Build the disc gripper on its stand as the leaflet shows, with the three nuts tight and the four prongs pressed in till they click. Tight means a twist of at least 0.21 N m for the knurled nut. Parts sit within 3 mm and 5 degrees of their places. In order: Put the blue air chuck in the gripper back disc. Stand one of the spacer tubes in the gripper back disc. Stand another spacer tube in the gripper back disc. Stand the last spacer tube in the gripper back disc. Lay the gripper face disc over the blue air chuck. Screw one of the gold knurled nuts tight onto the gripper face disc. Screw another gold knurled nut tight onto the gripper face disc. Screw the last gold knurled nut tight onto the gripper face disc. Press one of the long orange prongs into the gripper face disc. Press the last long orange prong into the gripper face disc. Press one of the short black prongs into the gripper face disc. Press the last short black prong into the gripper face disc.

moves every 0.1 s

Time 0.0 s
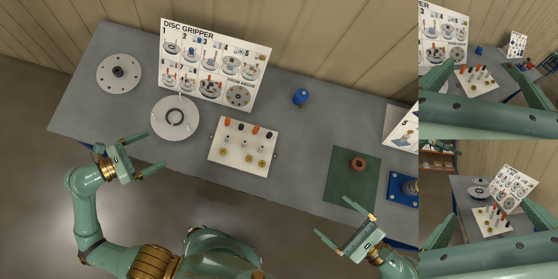C574 R586710254429515569559459570110e623763178 L463709300586519547550475417110e409753226

hold
B501503501
B503510504
B506520509
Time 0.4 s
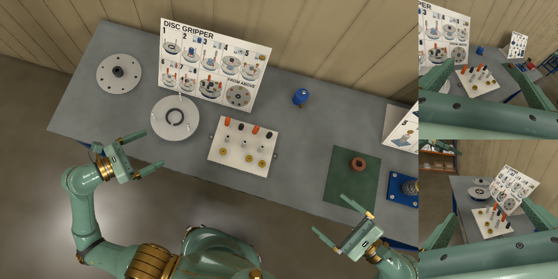C574 R583710256428515568558459570110e622763180 L460709301586519548551475418110e407753227

B509529513
L497501502 B511538517
B513546520
B515552523
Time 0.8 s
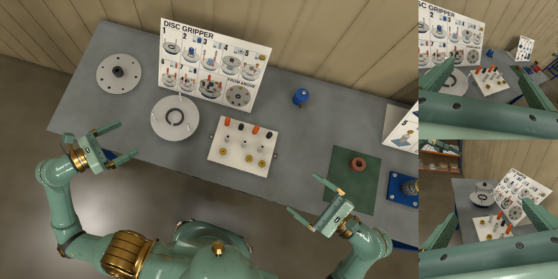C574 R564710272425515564554459573110e608763196 L438709310583519552556475421110e391753232

B516557525
B517561526
B517563527
R500499499 B517563528
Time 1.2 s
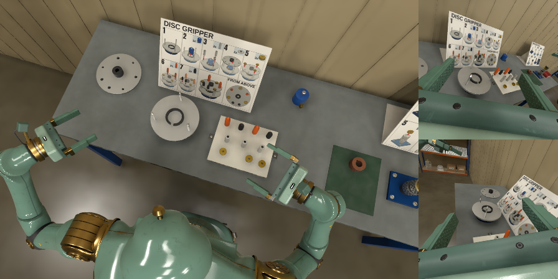C574 R533710293420515558548459578110e585763220 L405709320579519559562475426110e366752238

B517561526
B517558525
B515553523
B513546520
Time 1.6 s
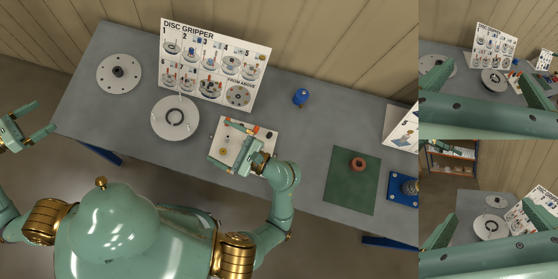C574 R505710309416516552542459581110e561763241 L375710328574519565567475430110e341752243

B511539517
B509530513
B506520509
B503510505
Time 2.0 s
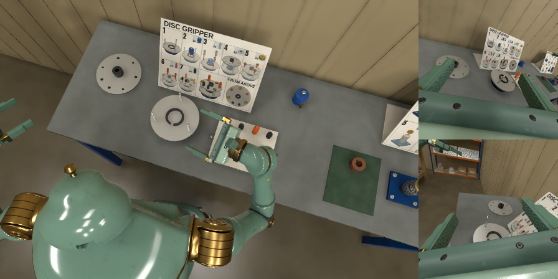C574 R490710316414516548539459582110e547763252 L360710330572518567570475433110e327752244

hold
hold
hold
hold
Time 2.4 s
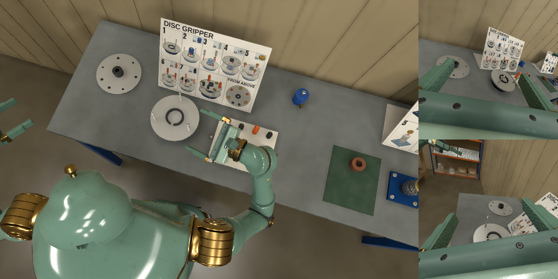C574 R491710316414515548539459582110e547763252 L360709330572519567570475433110e327752244

hold
hold
hold
hold
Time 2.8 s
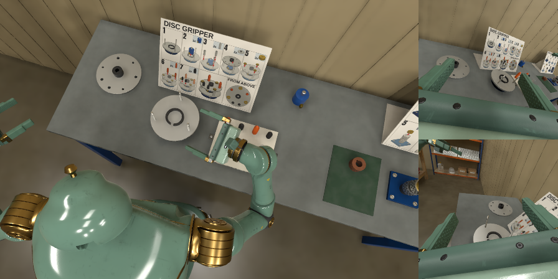C574 R491710316414515548539459582110e547763252 L360709330572519567570475433110e327753244

R501500501 L500501501
R507503504498503500500 L503505505499501502500
R516507510496506500496 L507511512498501504494
R527512517493510500500 L512519522497502506500
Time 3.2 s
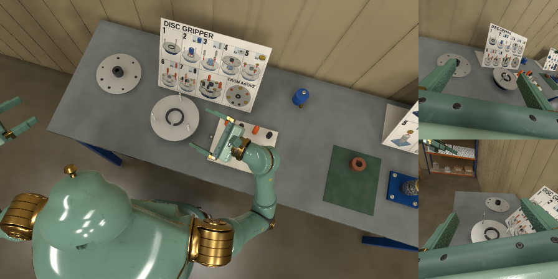C574 R496712319417518553544463581106e548762251 L362713334572523566570476432104e326751245

R536516523491514500500 L516526529497502508495
R540518525490515500500 L518530532496503509500
R542519526490516500495e507496493 L518531533495503510496
R542519526490516500500e506496496 L518530533496502510500
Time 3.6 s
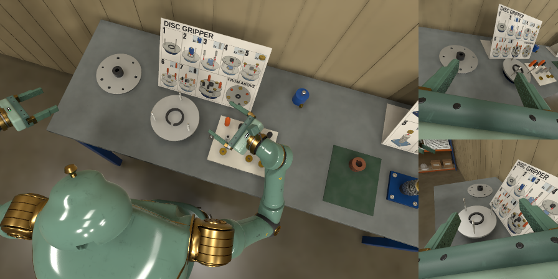C574 R514720330431526567562475574101e551761246 L371726348571536561569482430095e321746254

R542519526490516500500e508494498 L517531533496502510495
R542519525490516499500e509492500 L517531533496503510500
R542519525489516499495e509492502 L517530533496503510496
R542519525489517500500 L517530533496502510500
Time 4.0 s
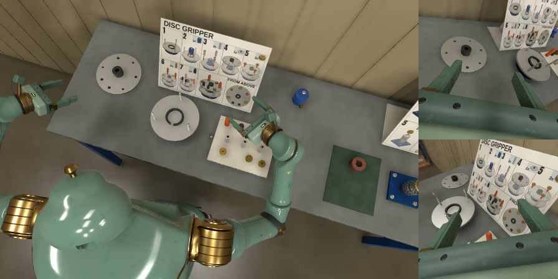C574 R533729341448538576578486561096e555757246 L379740363567550554568487428086e318738268

R543519525490517500500 L517530533496502510495
R542519524490516499500 L516529533496503510500
R543519523490516499495 L517529534496503510496
R543519523490516500500e506490514 L517530534496502510500
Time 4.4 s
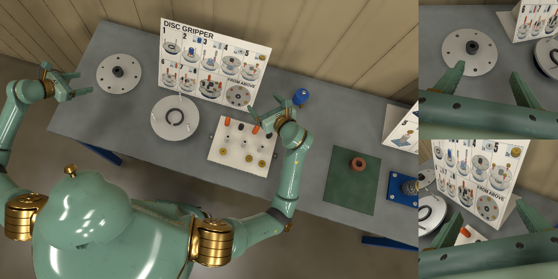C574 R552737352466550580591495542091e559753249 L386753378561563548566492425077e324737285

R543519524490517500500 L517529533496503510495
R543518524490517499500 L517529533496503510500
R542518523489516499495 L517529534496502510496
R542519522489516500500e512477517 L517528533497502510500
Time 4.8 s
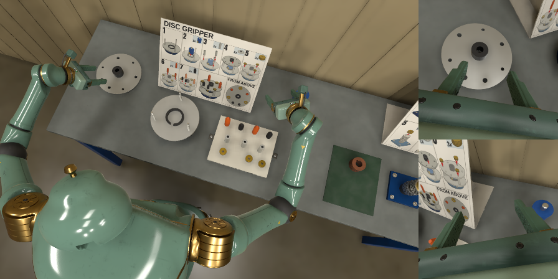C574 R570746362485563576598500520086e562747257 L394766393554574541563497423068e337738302

R543519522490517499500e513473517 L516526531497503510500
R543518521490517499500e510472520 L512519524497502508500
R542517521490516499495e507470525 L508512516498501505500
R541517521490516499500e502469530 L504506508
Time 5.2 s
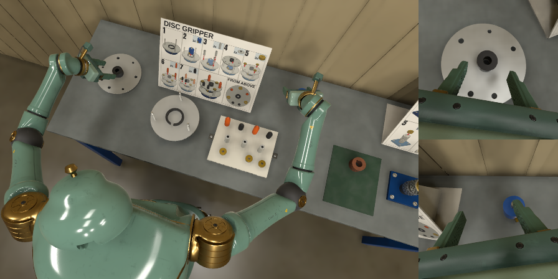C574 R589755372502575566600502495081e567734267 L399775402548580536561499421068e351735313

R540516519491515499500e496470534 L501501502501500501497
R531511515493512499500e492474530
R521506510496509499500e493480524
R511502505498505499500
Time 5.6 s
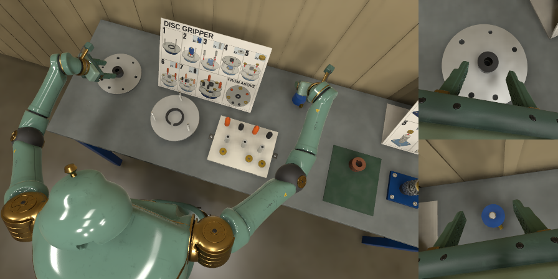C574 R601760377512581558598501479081e564723279 L399775403547580537561500421065e351735314

hold
hold
hold
hold
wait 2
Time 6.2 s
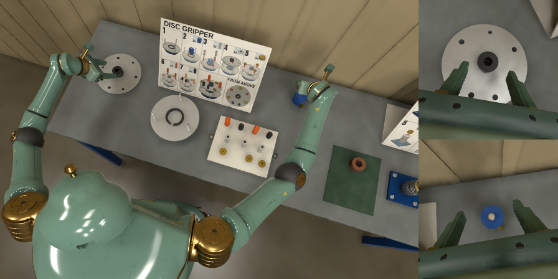C574 R601760377513581557598500479081e564722280 L399775403547580537561500421065e351735314

hold
hold
R500498499
hold
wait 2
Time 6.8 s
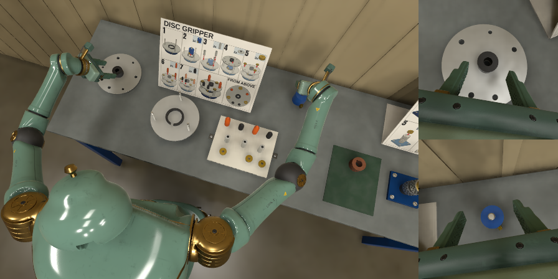C574 R601760377513581557598500479081e564722280 L399775403547580537561500421065e351735314

R499508500
R499516500
R499525501
R498531500
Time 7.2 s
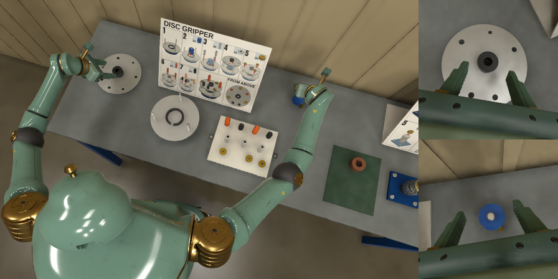C574 R601768378513581557598500479081e562725281 L399775403547580537561500421065e351735314

R498532500
R500529500
R500524500500499500500
R500517499
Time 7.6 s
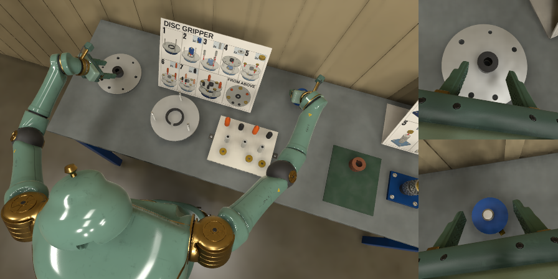C574 R601781378512581557598500479081e559728283 L399775403547580537561500421065e351735314

R500508499
R500502499
hold
R500499500500500500465
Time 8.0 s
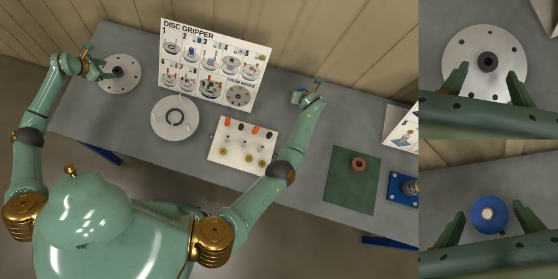C574 R601782378512581557598500479078e558729284 L399775403547580537561500421065e351735314

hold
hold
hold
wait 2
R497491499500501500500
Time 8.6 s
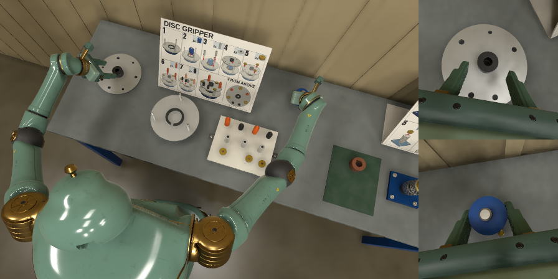C574 R601782378512581557598500479055e558729284 L399775403547580537561500421065e351735314

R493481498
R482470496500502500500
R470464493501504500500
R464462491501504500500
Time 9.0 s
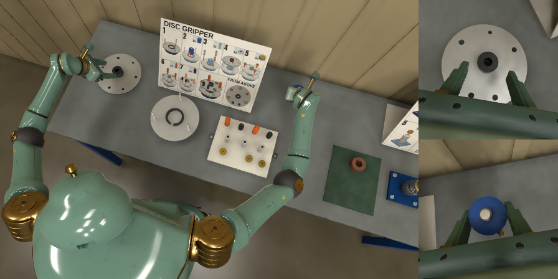C574 R591769376515581557597499474055e564730276 L399775403547580537561500421065e351735314

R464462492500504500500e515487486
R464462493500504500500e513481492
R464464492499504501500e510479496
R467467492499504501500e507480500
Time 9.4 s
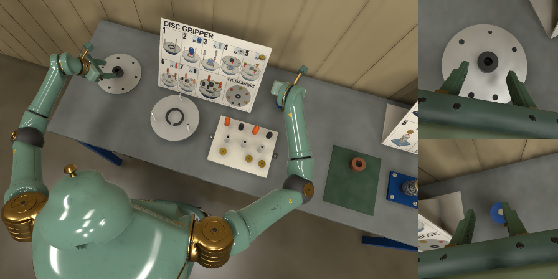C574 R576753373519581556595499469046e569723271 L399775403547580537561500421065e351735314

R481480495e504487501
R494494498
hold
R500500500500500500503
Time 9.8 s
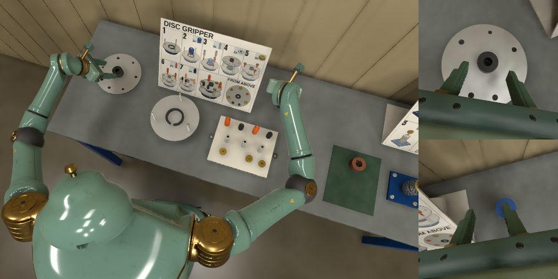C574 R573750372520581555594499467046e570720271 L399775403547580537561500421065e351735314

R501500500500498500500
R503502500500495500507
R506506500499492500500
R508509501498488500507
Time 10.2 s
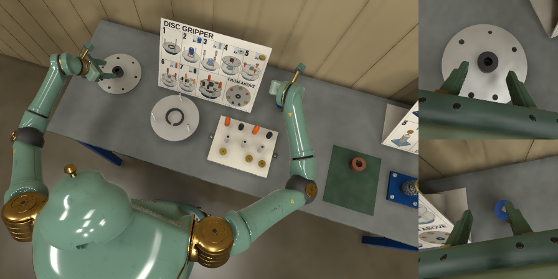C574 R574752373515582556597499476063e571720271 L399775403547580537561500421065e351735314

R509510501498485501500
R509510501498484501508
R509510500498484500500
R509510501498484500506
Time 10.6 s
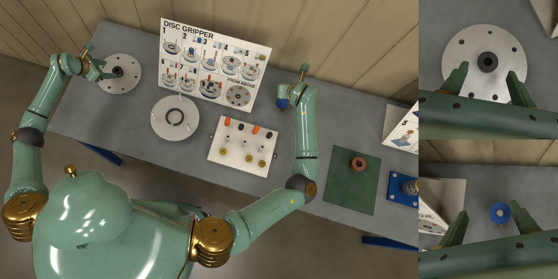C574 R579756373500583555600499501077e570720271 L399775403547580537561500421065e351735314

R509510501498485501500
R509509501498486500503
R507507500498489500500
R505504499499492500500
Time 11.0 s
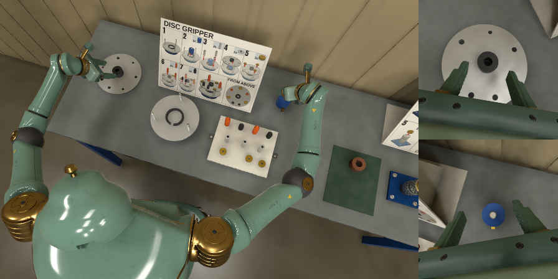C574 R582760374489585552598500520080e568719275 L399775403547580537561500421065e351735314

hold
R501500500500499500500
R500500500
hold
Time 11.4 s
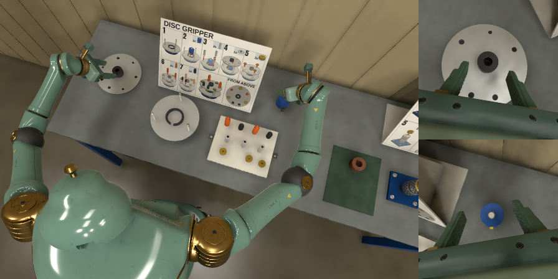C574 R582761374488585551597500522080e568719276 L399775403547580537561500421065e351735314

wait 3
R500500499
hold
hold
R500506500500498500500
R500515500500496500500
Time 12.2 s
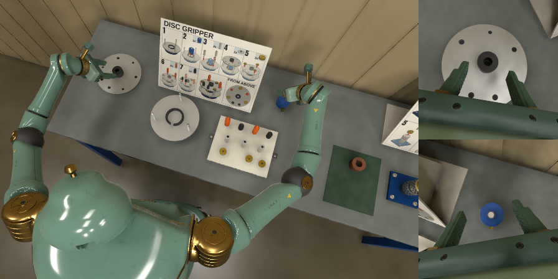C574 R582762374488585551597500523080e567719276 L399775403547580537561500421065e351735314

R499524499499495500500
R499529499499494500500
R499530500
R500528500
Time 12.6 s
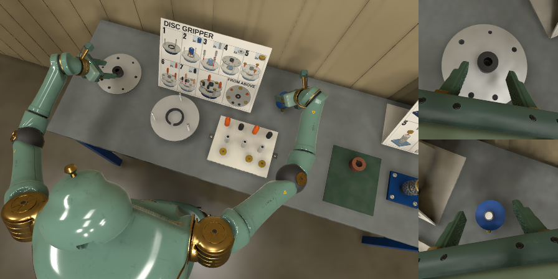C574 R582774374484585549595501530080e564723279 L399775403547580537561500421065e351735314

R500522499
R500516499
R500508499
R500502500
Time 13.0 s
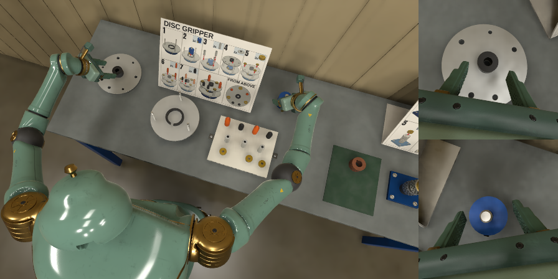C574 R582782374484585550595500530080e562726280 L399775403547580537561500421065e351735314

hold
R500499500501499500466
hold
R500499499500500500500
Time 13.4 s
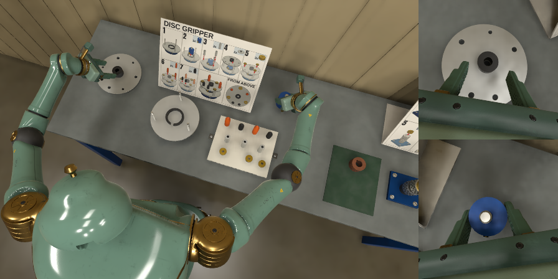C574 R582782374484585550595500531055e562726280 L399775403547580537561500421065e351735314

hold
hold
hold
R499491499
R496480498
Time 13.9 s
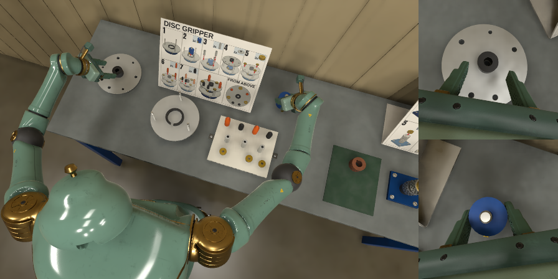C574 R582781374484585550595500531055e562726280 L399775403547580537561500421065e351735314

R490465498500501499500
R484455496500502500500
R481451495500503500500
R480452496
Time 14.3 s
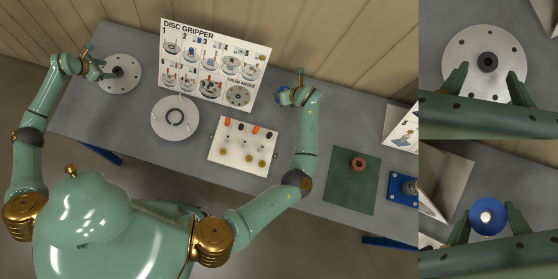C574 R576764372486586550596499528055e568721274 L399775403547580537561500421065e351735314

R477453496500502501500
R473455495500503501500e505489496
R467460493501503500500
R461466492501502500500
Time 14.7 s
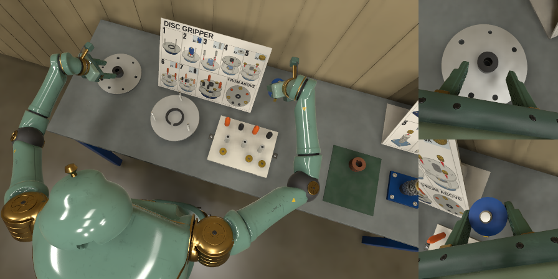C574 R564745370488585551597499524055e571715272 L399775403547580537561500421065e351735314

R456474492500502500500
R453482491500502501500
R451490490500502501500
R450494490500502501500
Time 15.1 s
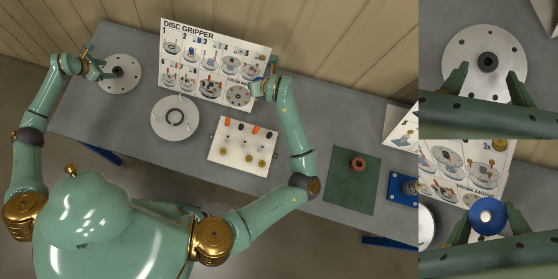C574 R544738367490585551598500520055e571714273 L399775403547580537561500421065e351735314

R448497490500502500500
R449499490500502500500
R450501490500502500500
R450502489500502501500
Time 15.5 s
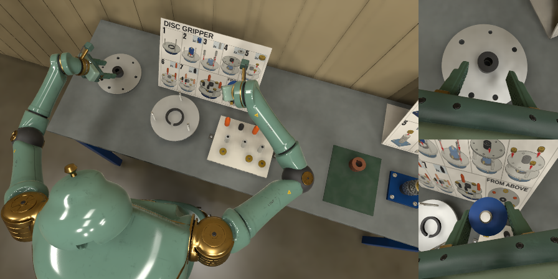C574 R522738363492586551599499517055e566715280 L399775403547580537561500421065e351735314

R450504489500502501500
R451506490500502500500e483497521
R451507490500502500500e483489522
R452508490e482485522
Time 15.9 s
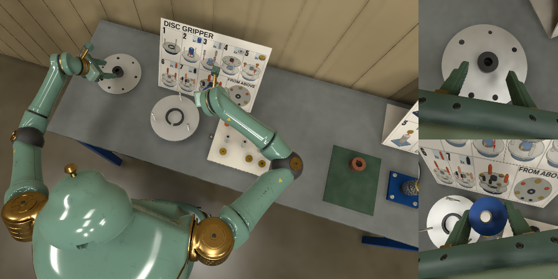C574 R500741359494586551599500513055e559714289 L399775403547580537561500421065e351735314

R452510489500501500500e479483523
R452511489500502500500e476481524
R453510490500502500500e472480524
R456510490500502501500e470481522
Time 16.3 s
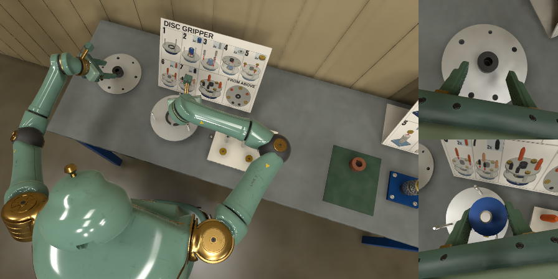C574 R479747355495586551599499510055e548706300 L399775403547580537561500421065e351735314

R466507492e474483517
R477504494500501500500e482488511
R489501496e489493506
hold
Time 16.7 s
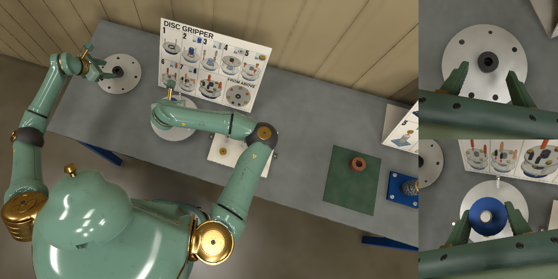C574 R467750353496586551600500508055e539701305 L399775403547580537561500421065e351735314

hold
hold
R500505500
R500513500
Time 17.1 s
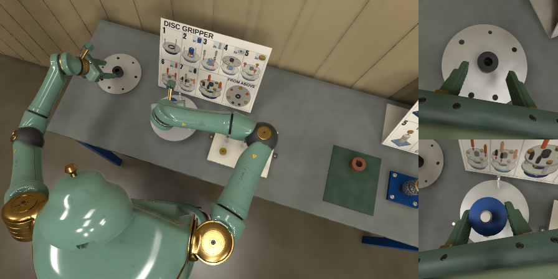C574 R467751353496586551600500509055e539702305 L399775403547580537561500421065e351735314

R501523500e499506500
R501529500e499508500
R500526499500500501500e499512499
R500520498e500512499
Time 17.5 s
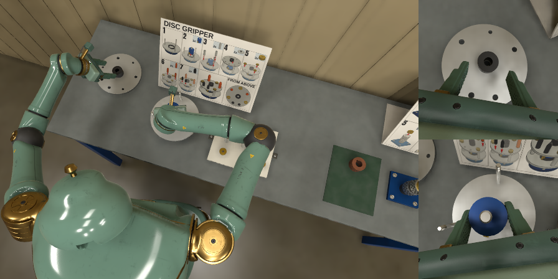C574 R468763354495586551600500508055e539706305 L399775403547580537561500421065e351735314

R500514498e499506500
R500508499e498499501
R500505499e498496501
R500504499e499498501
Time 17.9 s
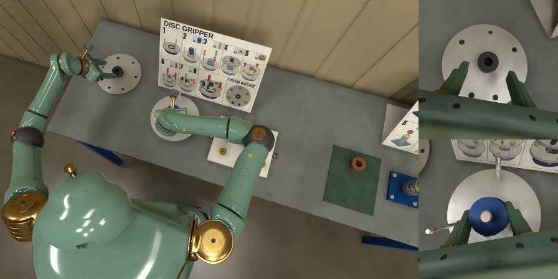C574 R468768354495586551600500508055e538707305 L399775403547580537561500421065e351735314

R500503499e500500500
R500502499e500501500
R500501498
hold
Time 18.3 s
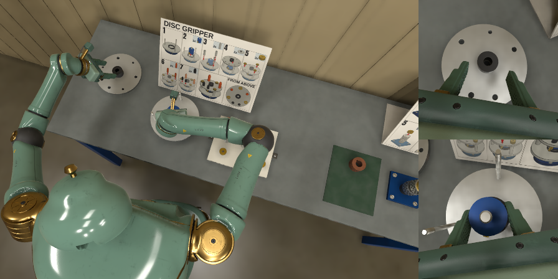C574 R468769354495585552600500508055e538708305 L399775403547580537561500421065e351735314

hold
hold
R500502499500500500525
hold
hold
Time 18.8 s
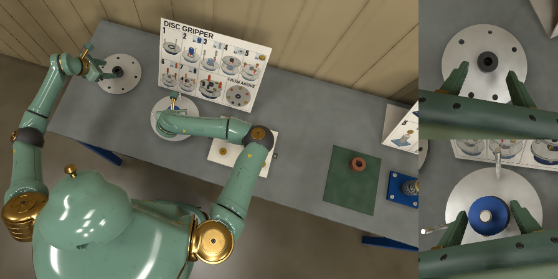C574 R468770354495585552600500508080e538708305 L399775403547580537561500421065e351735314

R500500500
R500498499500499500500
R500490499500497500500
R500479500500495500500
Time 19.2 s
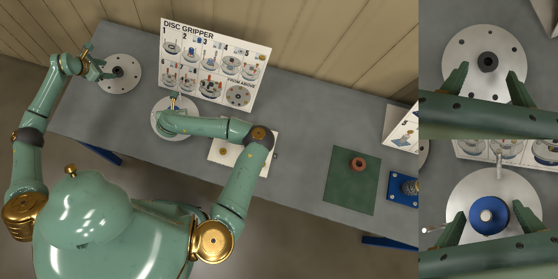C574 R467768354494585552599500511080e539707305 L399775403547580537561500421065e351735314

R501466499501491500500
R504456497502486500495
R512459494502483501500
R520468490501482501493
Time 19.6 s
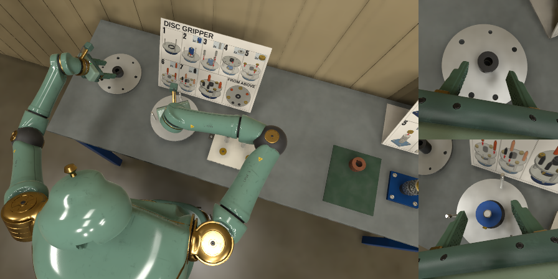C574 R470752352484584552596500530075e547698301 L398775403547580537561500421065e351735314

R530483486501482501500
R538497483501482502493
R543509480501483502500e545508452
R543516480501485501493e539509451
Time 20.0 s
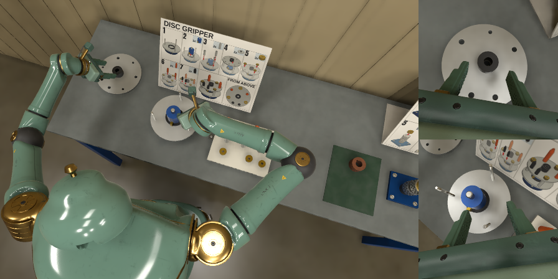C574 R485749345469582547584501554061e565699284 L399775403547580537561500421065e351735314

R543519480501486501500e532509451
R543520480501486501493e526506452
R543519479501486502500
R543519480501486502494
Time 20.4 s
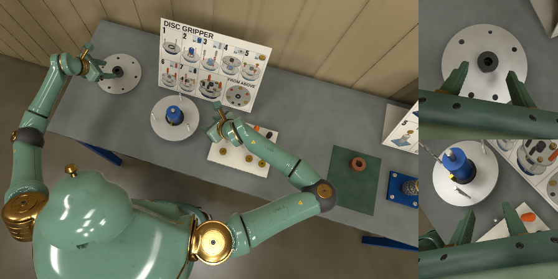C574 R505757336458581542571501571047e577702262 L399775403547580537561500421065e351735314

R542519480501486501500
R540518481501487501497
R532514485500489501500
R522509490500492500500
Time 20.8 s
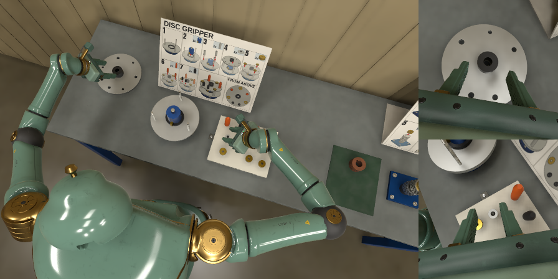C574 R522765328449579534556500583038e581703247 L399774403547580537561500421065e351735314

R510505495
R502501498
hold
hold
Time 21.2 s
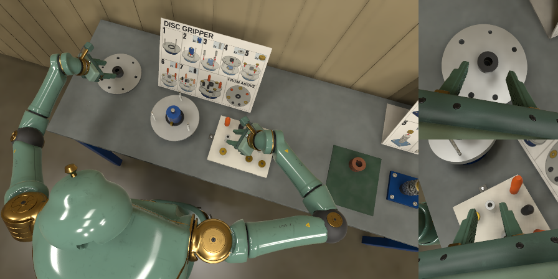C574 R524766327448579533554500584038e581704245 L399775403547580537561500421065e351735314

R498505502
R495511504
R491519506
R490523508
